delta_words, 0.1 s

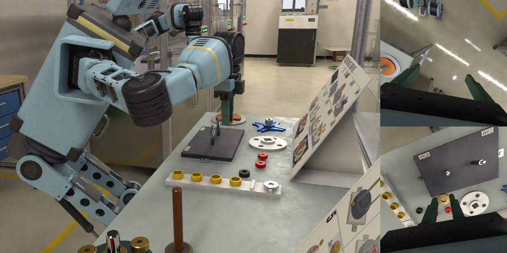R 103 314 998, 1 100 0, 36 0 93, 28. L 9 247 1582, 0 100 1, -6 -1 100, 110. Base. Camera 422, 0 32 95, 100 1 0

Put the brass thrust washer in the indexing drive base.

R left 9 down 1 away 54 tipaway 0 close 10 L right 0 tipaway 0 B500500500
